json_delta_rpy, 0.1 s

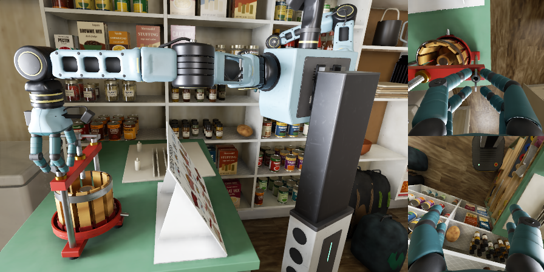R 375 -166 358, 0 0 -100, 0 100 0, 112, tips 19 -66 131, 19 66 131, -19 66 131, -19 -66 131. L 87 765 263, 0 0 -100, -89 46 0, 13, tips 19 14 131, 19 -15 131, -19 -16 131, -19 16 131. Base. Camera -517 746 507, 81 -49 -31, -51 -86 3

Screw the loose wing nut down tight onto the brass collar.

{"left": {"position": {"x": 0.1, "y": 0.1, "z": -0.7}, "grip": 0.03, "thumb": {"thumb_x": 0.0, "thumb_y": -2.8, "thumb_z": 0.1}, "index": {"index_x": 0.0, "index_y": 2.0, "index_z": 0.0}, "middle": {"middle_x": 0.0, "middle_y": 2.9, "middle_z": -0.5}, "ring": {"ring_x": 0.0, "ring_y": -2.9, "ring_z": -0.5}}}
